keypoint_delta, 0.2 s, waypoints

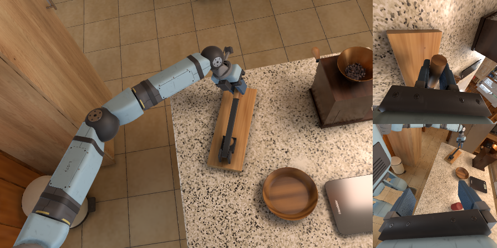R -61 715 -275, -24 47 85, 82 -36 43, 94. L 27 1051 612, 46 87 -19, 82 -50 -28, 24. Camera 1149, -14 90 42, 99 15 0

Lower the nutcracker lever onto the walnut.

R500500500 L500509504495503496504497492
